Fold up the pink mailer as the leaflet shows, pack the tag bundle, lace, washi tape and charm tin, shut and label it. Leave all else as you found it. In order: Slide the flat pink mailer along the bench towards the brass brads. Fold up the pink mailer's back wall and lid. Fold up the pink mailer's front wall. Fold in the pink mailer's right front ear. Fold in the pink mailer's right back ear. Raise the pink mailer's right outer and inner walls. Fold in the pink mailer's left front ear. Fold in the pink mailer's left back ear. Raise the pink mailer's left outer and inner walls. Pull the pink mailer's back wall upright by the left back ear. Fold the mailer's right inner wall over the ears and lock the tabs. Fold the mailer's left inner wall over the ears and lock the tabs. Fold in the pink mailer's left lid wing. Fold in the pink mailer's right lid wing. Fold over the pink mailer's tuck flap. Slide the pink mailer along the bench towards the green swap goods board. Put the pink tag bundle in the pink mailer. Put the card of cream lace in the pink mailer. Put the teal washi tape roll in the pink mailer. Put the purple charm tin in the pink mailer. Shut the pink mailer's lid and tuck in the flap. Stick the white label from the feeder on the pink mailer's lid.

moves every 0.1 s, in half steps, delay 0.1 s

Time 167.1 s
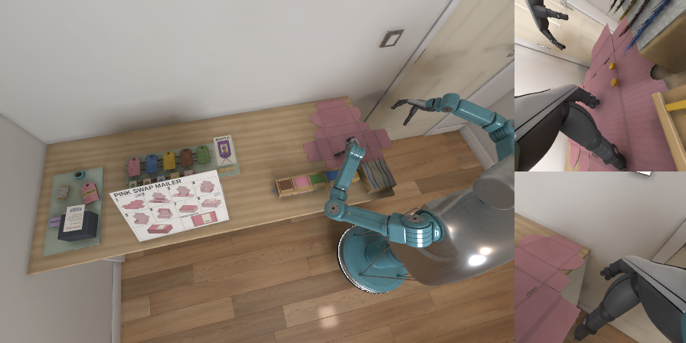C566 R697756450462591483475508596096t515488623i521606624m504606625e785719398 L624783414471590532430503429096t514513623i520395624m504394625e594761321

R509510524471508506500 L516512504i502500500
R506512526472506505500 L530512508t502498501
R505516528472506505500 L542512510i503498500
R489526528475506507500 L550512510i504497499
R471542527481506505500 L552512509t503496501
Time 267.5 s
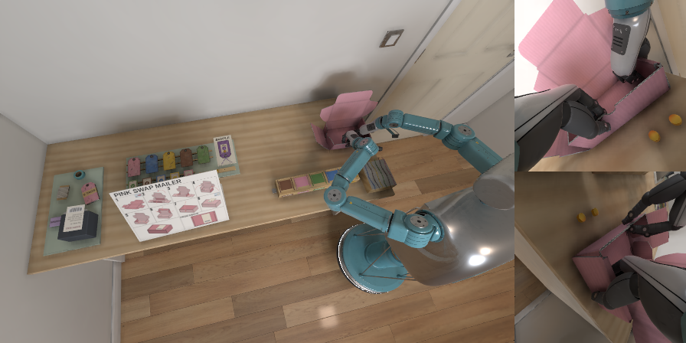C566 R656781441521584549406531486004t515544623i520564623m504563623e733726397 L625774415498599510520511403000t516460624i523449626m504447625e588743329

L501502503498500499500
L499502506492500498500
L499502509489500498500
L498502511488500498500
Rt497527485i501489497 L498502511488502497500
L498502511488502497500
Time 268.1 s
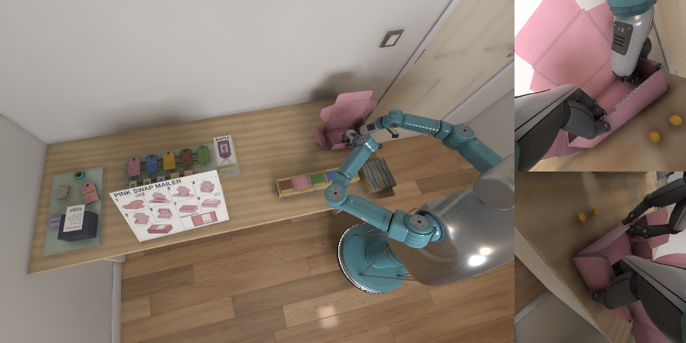C566 R656781441521584550406532486004t515544623i520564623m504563623e733726397 L625774416499600504520504402000t516461625i523450625m504448625e589742331

L498502511488500497500
L498502511488500498500
L498504511492500498500
L499506506
L500506504498500499500
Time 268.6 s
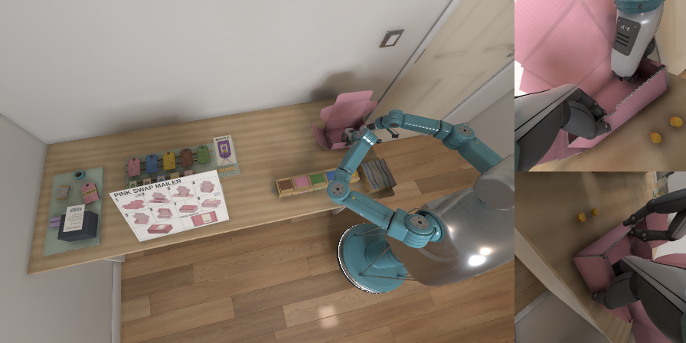C566 R656781441521584550406531486004t515544623i521564623m504563623e733726397 L625774417501600494519494402000t516462625i523450625m504449625e591740335

Lt503473488m500506497
hold
hold
R502514501496498502500t498514494i501495499m500499500
R503512502496498511500t500501500i500499500m500499500e523506508
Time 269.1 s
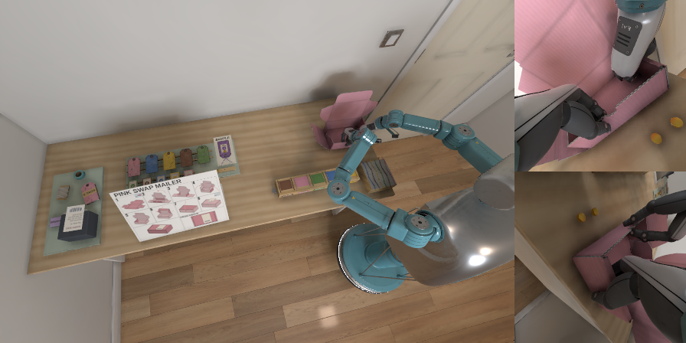C566 R656781441520584550406531486004t515544623i521564623m504563623e733726397 L625774417502600493519493402000t516462625i523450625m504449625e591740336

R504510500496498516500t500499500i500501500m500501500
R504508500496500516500t500499500i500502500m500502500
R503506502495500518500t500498499i500503500m500503500
R503502502495500518500t500498500i500504501m500503500
R503500502495500518500t500488500i500510502m500506501
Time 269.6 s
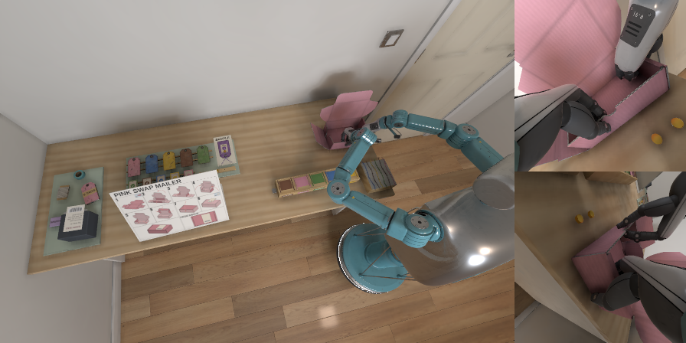C566 R656781442507588546402516484009t515541623i520566623m504566623e741729399 L625774417502600493519493402000t516462625i523450625m504449625e591740336

R503498502496500519500t500486501i501512502
R502498501496500519500t500487501i501512502m500504502
R504498500496500519500i501505501m500502501
Ri500498500m500501501
Rt500498500i500495500m500501500
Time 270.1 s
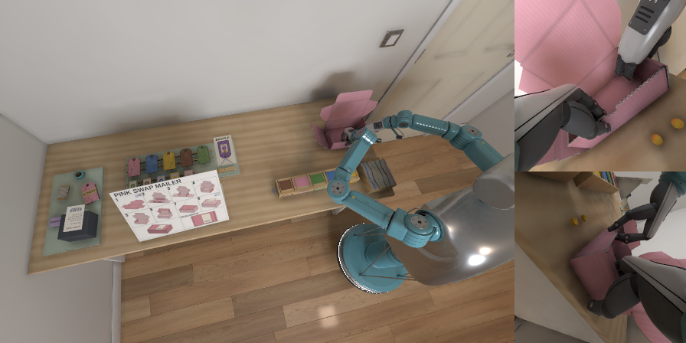C566 R657781441492590543401499484035t515527624i521579626m504573626e749733400 L625774418502600493519493402000t516462625i523450625m504448625e592740336

Ri500494500
Ri500495500m500499500
Ri500495500 Lt504473488
hold
Ri500496499m500498499
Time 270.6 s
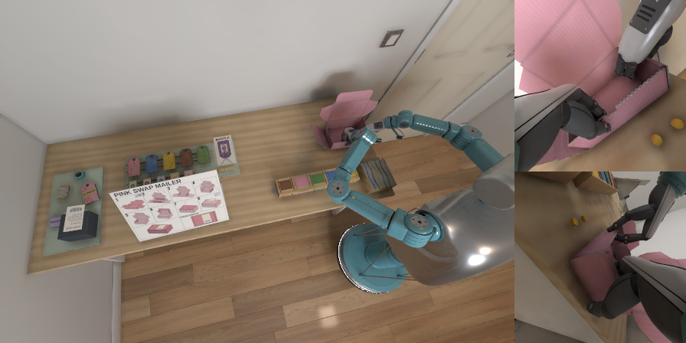C566 R657781441492590543401499484033t515525624i521573626m504573626e750733400 L625774418502600493519493402000t516461625i523450625m504448625e592740336

Rm500496499
Ri500497499m500496500
hold
Rm500498500
Ri499498500m500498500
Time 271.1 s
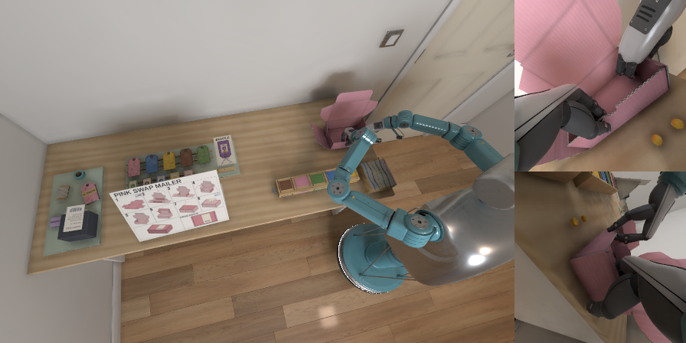C566 R657781441492590543401499484030t515525624i521571625m504570626e750733400 L625774418502600493519493402000t516461625i523450625m504448625e592740336

hold
Rt500504500i500501500m500499500
hold
Rt500504500 Lt504472487i497517491
Rt500504500
hold
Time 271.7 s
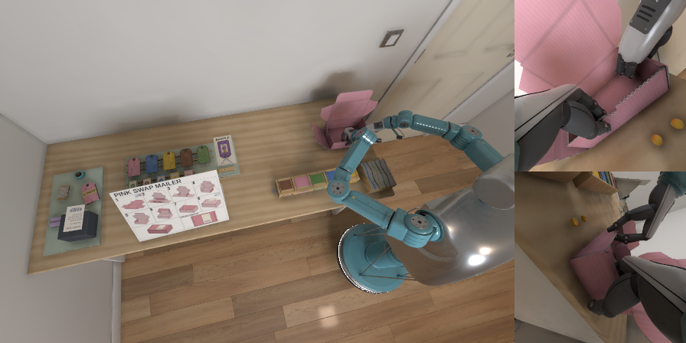C566 R657781441492590543401499484027t515529624i521572625m504570626e750733400 L625774418502600493519493402000t516461625i522450625m504448625e592740336

Rt500503500 L497506501i499516493
Rt500503500
Rt500503500
Rt500503500 Li497518491
Rt500503500
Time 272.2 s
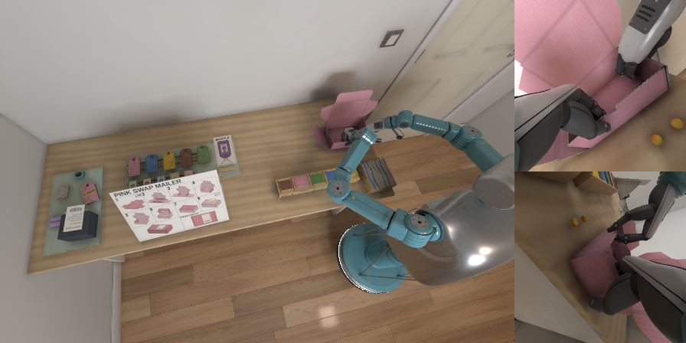C566 R657781441492590543401499484023t515533624i521572625m504570626e750733400 L625774418502600493519493402000t516461624i522449626m504448625e592740336

Rt500503500
Rt500503500
Rt500503500
Rt500503500
Rt500503500
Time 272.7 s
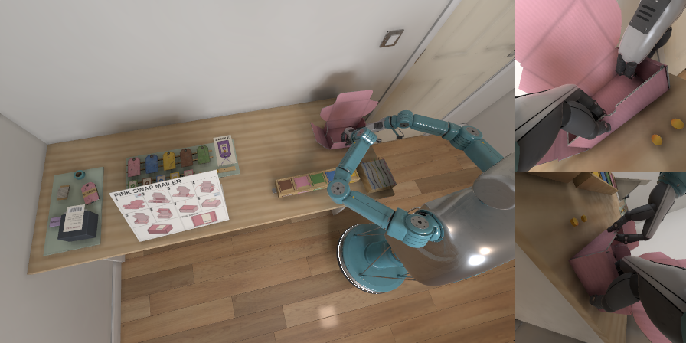C566 R657781441492590543401499484018t516537624i521572625m504570626e750733400 L625774418502600493519493402000t516461624i522450625m504448625e592740336

Rt499503500
Rt499503500
hold
Rt501510496i500493499m500495498
Rt503521489i499485496m500490496
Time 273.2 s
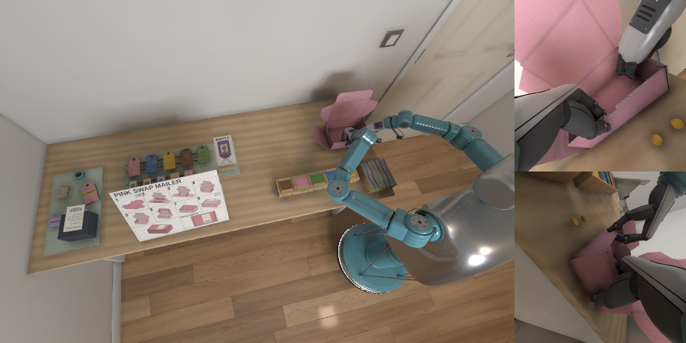C566 R657781441492590543401499484015t515541625i521572625m504570626e750733400 L625774418502600493519493402000t516461624i522450625m504448625e592740336

Rt504529484i499479494m500487495
R497498498i499484495
Rt504524487
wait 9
R495498497500498496500
R495500497502498489500
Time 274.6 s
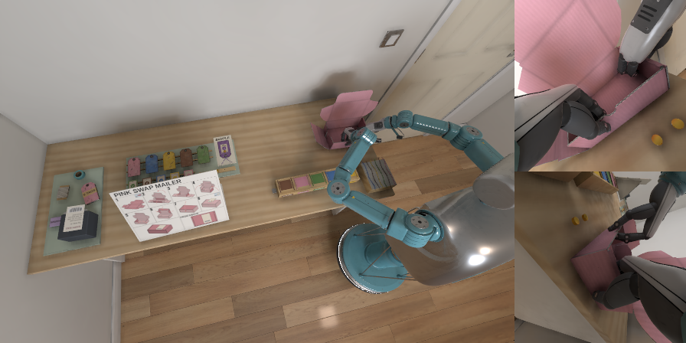C566 R657781442493590543401499484003t515546622i520565624m504565624e750733400 L625774418502600493519493402000t516461624i522450625m504448625e592740336

R493500496503500486500
R493502496504500484500
R495502497503500483500
R495504497502500485500
R495506497502500485500
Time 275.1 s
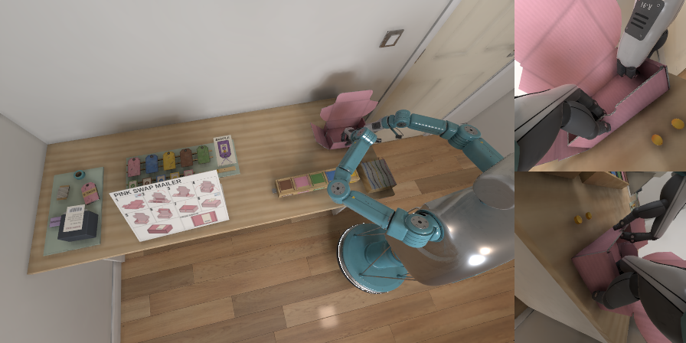C566 R657781442503589546402512484003t515546622i520565624m504564624e745730399 L625774418502600493519493402000t516461624i522450625m504448625e592740336

R495506497502500485500
R495506497502500489500
Rt503525486m501494498
hold
hold
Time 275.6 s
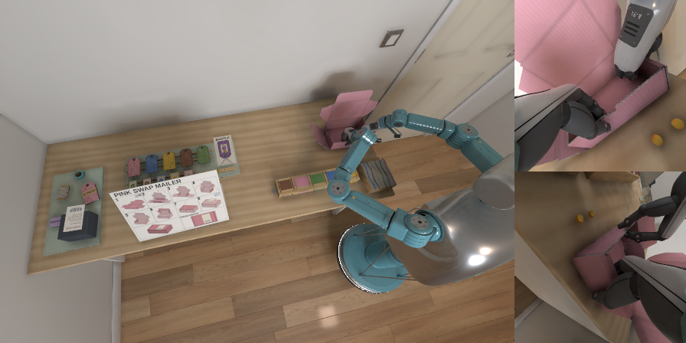C566 R657781442511588547403520485004t515545623i520564624m504564623e740728398 L625774418502600493519493402000t516461624i522450625m504448625e592740336

R497510498501498491500
R495512497502498485500
R495514497504500481500
R497516498503500483500
R498516499501500487500
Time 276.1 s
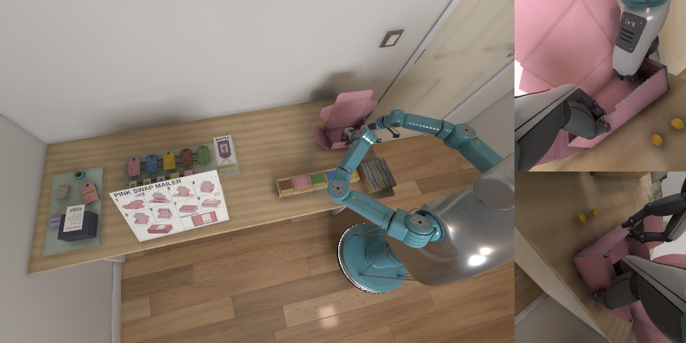C566 R657781442519585549405529485004t515544623i520564623m505563623e736727397 L625774418502600493519493402000t516461624i522449625m504448625e592740336

R499516497500500493500t502527485m500496499
hold
hold
R502512501506498506500t502521490i501491498m500497500
R502508501514496512500t500507497i500497499m500499500
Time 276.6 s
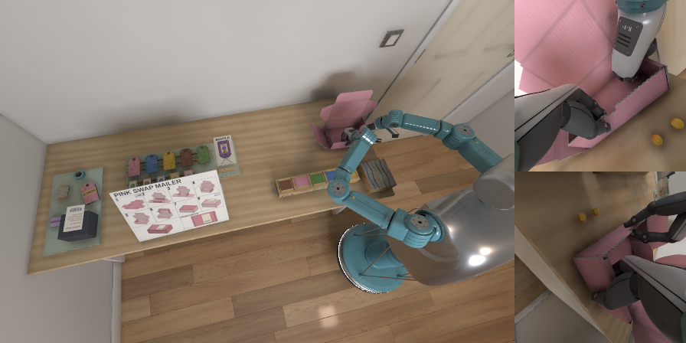C566 R656781441521584550406532485004t515544623i520563623m504562623e733726397 L625774418502600493519493402000t516461624i522449625m504448625e592740336

R502504504518496517500t500499500i500501500m500501500e545504514
R501500505520496518500
R501494505520496518500
R502492504519496520500
R502490504519496520500
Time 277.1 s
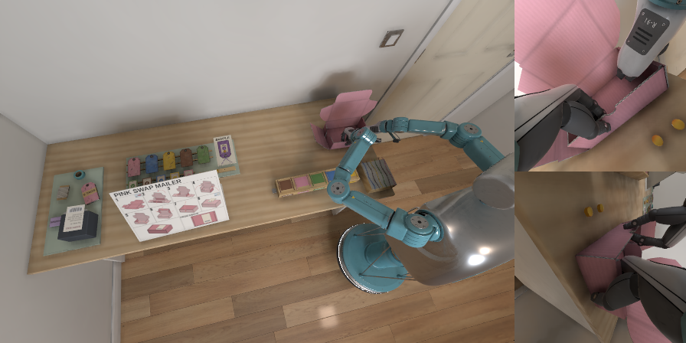C566 R656780443506577563403518486008t516542623i520566623m504564624e744728400 L625774418502600493519493402000t516461624i522449625m504448625e592740336

R502492504519496520500t500501500i500498500
R501492505519496520500m500498499
R501492505519496520500t500502500
R502492504520496518500i499498499
R502492504518496517500t499502499i499498499m500498499
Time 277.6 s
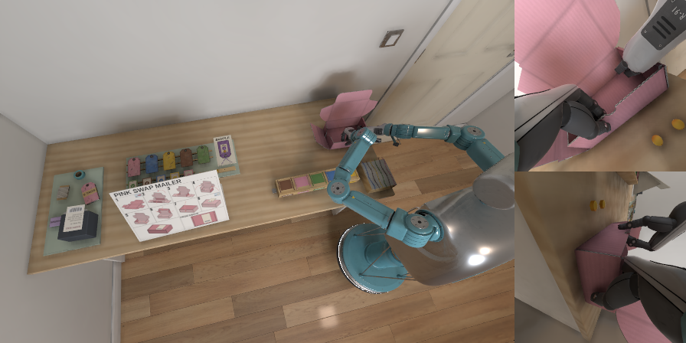C566 R656777444490565575401503484007t516542624i520565624m504564623e754734400 L625774418502600493519493402000t516461624i522449625m504448625e592740336

R501494503512496511500m500497499
Ri500498500
hold
Rt499502499
Rt499503499
Rt501507497i501498500m500499500
Rt502518492i501491498m500496499
Rt504527486i501484495m500492498
Rm500491497
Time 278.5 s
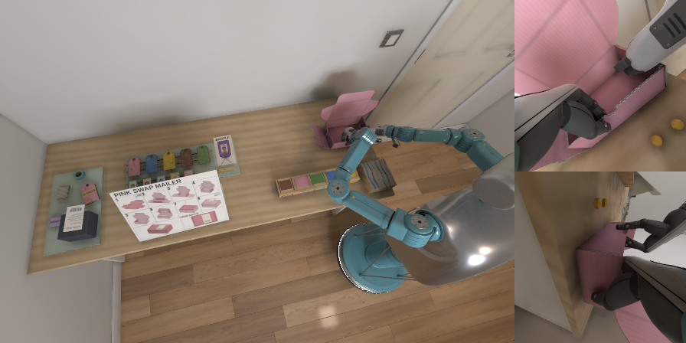C566 R656776445485559579402498482004t516544622i520563624m504564624e757738399 L625774418502600494519493402000t516461624i522449625m504448625e592740336

R500500500m500491497
Ri499484494
Rm500491497
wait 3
R500504500
R500508500
R500514500
R500518500 Lt503472487i497519491
R500522500
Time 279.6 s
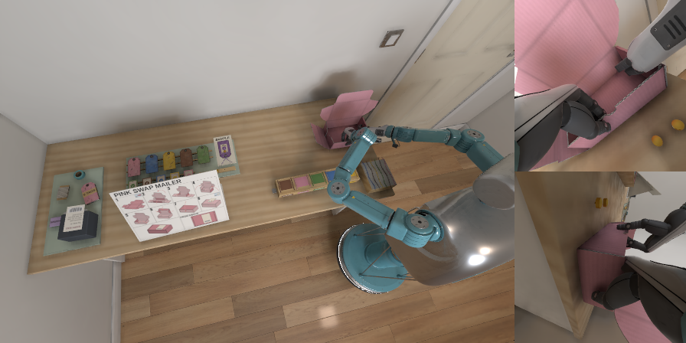C566 R656777445484559579402497483003t516545622i521563624m504563624e757739399 L625774418502600494519493402000t516461624i522449626m504448625e592740336

R500526500
R501530498503500499500m501490496
R503534499t504526486m500492497
R504536498
R504538498 Li499518491
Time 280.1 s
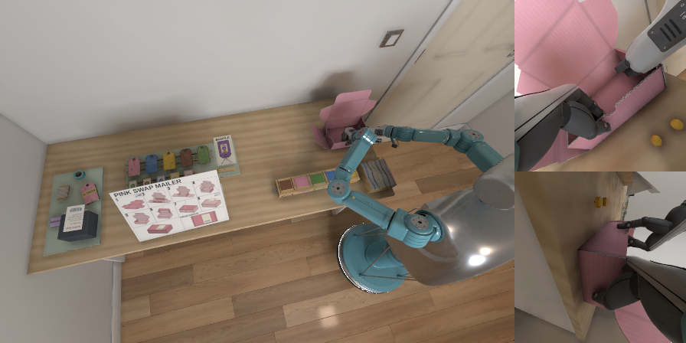C566 R656778445484561578401496483003t515545622i521562624m504564624e756739399 L625774418502600494519493402000t516461624i521449626m504448625e592740336

R503540499
R503540499
R503542499
Li500517492
hold
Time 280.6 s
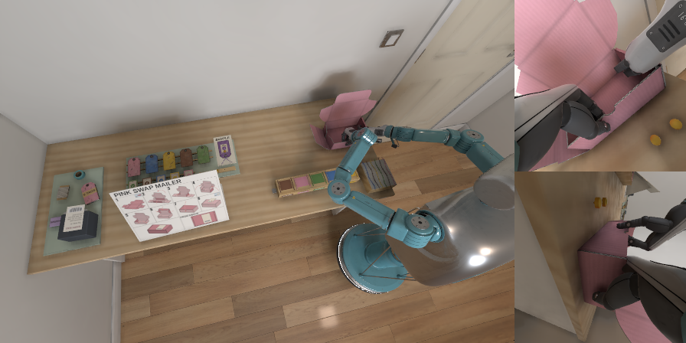C566 R656778445484562577401495484003t514545622i521562624m504564624e756739398 L626774418502600494519493402000t515461624i519449625m504448625e592741336

hold
Rt505521490i500489497m501493498
Rt504517492i500491497m501495498
Rt504514494i500493498m501496498
Rt503512495i500495498
R504542500t503511496i500496499m500497499
